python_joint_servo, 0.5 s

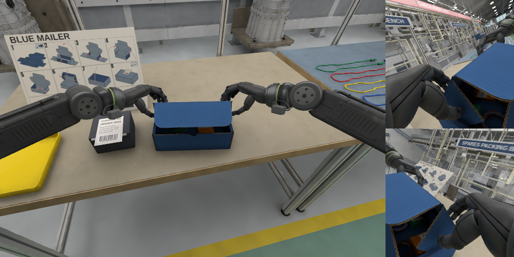R joints 74 56 -75 100 109 -27 -8, 578 -110 131, 13 58 -81, 71 52 48, 40, tips 11 13 104, 18 66 105, 3 64 105, -11 60 102, -23 61 92. L joints 75 57 -78 105 91 -22 11, 574 104 126, 17 -57 -80, -74 46 -49, 42, tips 11 -11 105, 17 -67 105, 3 -65 105, -11 -61 102, -24 -62 92. Torso joints 599. Base. Head 0 45. Camera 136 1 472, 71 0 -71, 0 -100 0
right.servo_j([1.292, 0.973, -1.312, 1.749, 1.900, -0.465, -0.140])
right.gripper.move(0.040)
right.move_thumb(0.011, 0.013, 0.104)
right.move_index(0.018, 0.066, 0.105)
right.move_middle(0.003, 0.064, 0.105)
right.move_ring(-0.011, 0.060, 0.102)
right.move_little(-0.023, 0.061, 0.092)
left.servo_j([1.307, 0.988, -1.359, 1.832, 1.597, -0.389, 0.189])
left.gripper.move(0.042)
left.move_thumb(0.011, -0.011, 0.105)
left.move_index(0.017, -0.067, 0.105)
left.move_middle(0.003, -0.065, 0.105)
left.move_ring(-0.011, -0.061, 0.102)
left.move_little(-0.024, -0.062, 0.092)
torso.move(0.599)
base.move(0.000, 0.000, 0.000)
head.move(0.002, 0.781)

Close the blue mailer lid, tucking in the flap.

right.servo_j([1.646, 1.014, -1.454, 2.074, 1.337, -0.862, 0.852])
right.gripper.move(0.054)
right.move_thumb(0.012, 0.006, 0.104)
right.move_index(0.018, 0.073, 0.105)
right.move_middle(0.003, 0.073, 0.105)
right.move_ring(-0.011, 0.073, 0.102)
right.move_little(-0.023, 0.075, 0.092)
left.servo_j([1.306, 0.986, -1.360, 1.829, 1.595, -0.388, 0.191])
left.gripper.move(0.040)
left.move_thumb(0.012, -0.012, 0.105)
left.move_index(0.017, -0.066, 0.105)
